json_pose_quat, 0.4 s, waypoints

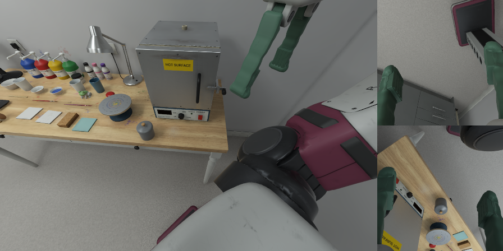R 183 -265 547, 0 0 -100, 0 100 0, 100. L 271 287 436, 0 0 -100, 0 -100 0, 100. Camera 108 -48 660, 48 -40 -78, -64 -77 0
{"right": {"position": [0.183, -0.265, 0.547], "rotation": [0.000, 0.000, -1.000, 0.000], "gripper": 0.100}, "left": {"position": [0.271, 0.287, 0.436], "rotation": [0.000, -1.000, 0.000, 0.000], "gripper": 0.100}}

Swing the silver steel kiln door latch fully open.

{"right": {"position": [0.192, -0.266, 0.538], "rotation": [0.020, -0.030, -0.999, -0.011]}}
